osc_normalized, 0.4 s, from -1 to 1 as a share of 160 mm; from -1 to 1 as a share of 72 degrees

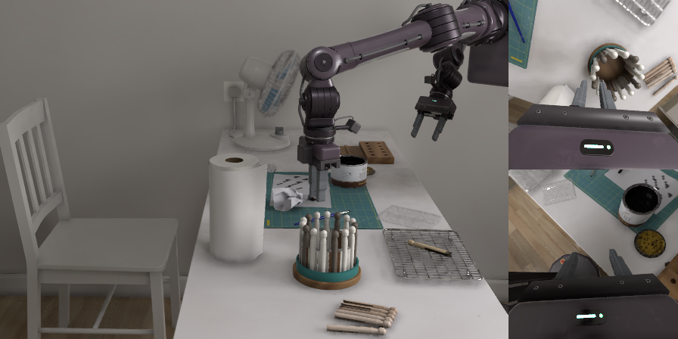R 258 58 146, 3 64 -77, 100 -7 -3, 60. L 195 773 171, 0 0 -100, -86 52 0, 22. Base. Camera -557 2003 687, 57 -76 -31, -80 -60 0

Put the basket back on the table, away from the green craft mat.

[0.000, 0.000, 0.000, 0.000, 0.000, 0.000, -0.09, -0.030, -0.117, 0.052, 0.000, -0.001, 0.001, -0.13, 0.000, 0.000, 0.000]
